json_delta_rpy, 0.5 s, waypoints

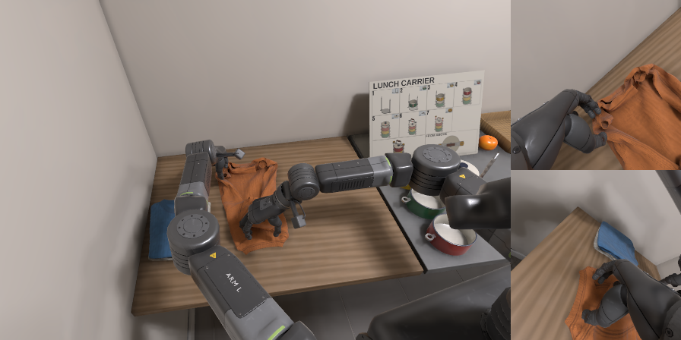R 477 172 45, -1 0 -100, 31 95 0, 60, tips 15 9 124, 24 84 126, 7 84 125, -10 40 66, -21 39 59. L 754 225 63, 7 -6 -100, -94 34 -9, 35, tips 15 -22 124, 24 -72 125, 6 -72 125, -10 -40 66, -22 -39 60. Base. Camera 15 307 764, 69 -19 -69, -30 -95 -4

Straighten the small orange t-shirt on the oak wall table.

{"right": {"position": {"x": -3.8, "y": 1.2, "z": -22.0}, "rotation": {"roll": 0.0, "pitch": 0.0, "yaw": 0.5}, "thumb": {"thumb_x": 0.1, "thumb_y": -0.2, "thumb_z": 0.0}, "index": {"index_x": 0.0, "index_y": 0.3, "index_z": -0.1}, "middle": {"middle_x": 0.0, "middle_y": 0.2, "middle_z": 0.0}, "ring": {"ring_x": 0.0, "ring_y": 0.1, "ring_z": 0.2}, "little": {"little_x": 0.4, "little_y": 0.0, "little_z": 0.0}}, "left": {"position": {"x": 0.0, "y": 0.0, "z": -20.0}, "rotation": {"roll": -0.1, "pitch": -0.2, "yaw": 0.2}, "thumb": {"thumb_x": -0.1, "thumb_y": 0.3, "thumb_z": 0.0}, "index": {"index_x": 0.0, "index_y": -0.1, "index_z": 0.0}, "middle": {"middle_x": 0.0, "middle_y": -0.2, "middle_z": 0.1}, "ring": {"ring_x": 0.0, "ring_y": 0.0, "ring_z": -0.4}, "little": {"little_x": 0.5, "little_y": 0.0, "little_z": -0.9}}, "base": {"forward": -0.3, "left": -0.1, "turn_left": 0.0}}
